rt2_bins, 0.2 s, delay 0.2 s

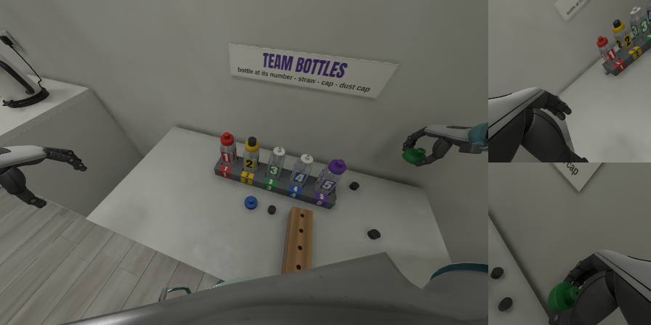R 363 -592 238, 3 0 -100, 98 -20 3, 44, tips 15 15 124, 21 73 125, 4 75 126. L 397 373 293, 0 0 -100, -90 43 0, 85, tips 15 3 124, 21 -97 125, 4 -97 125. Base. Camera 128 -13 620, 61 -11 -78, -18 -98 0

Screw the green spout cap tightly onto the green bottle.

0 139 159 131 128 127 157 178 128 128 128 128 128 128 128 128 128 128 128 128 128 128 128 31 128 128 128 128 128 128 128 128 128 128 128 128
